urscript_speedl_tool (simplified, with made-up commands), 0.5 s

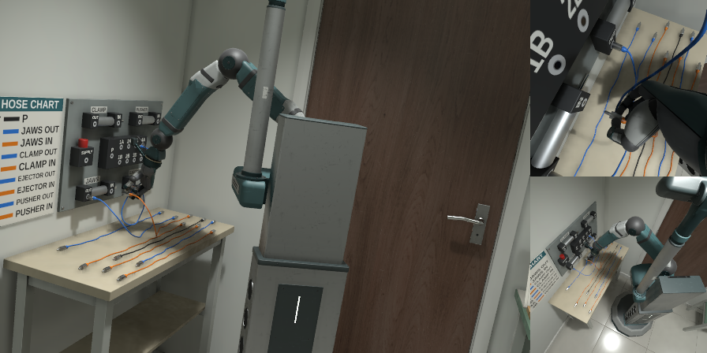R -413 461 1798, -57 70 -42, 30 66 69, 0, tips 18 34 106, 19 56 108, 5 37 71. Base. Camera 602, 3 18 98, 99 -15 0

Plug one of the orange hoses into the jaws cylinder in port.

speedl(in_tool([0.030, 0.001, 0.021, 0.03, 0.08, 0.02]), a=5)
rq_move(255)
set_thumb([0.000, 0.000, 0.000])
set_index([0.000, 0.000, 0.000])
set_middle([0.000, 0.000, 0.000])
set_base([0.000, 0.000, 0.000])
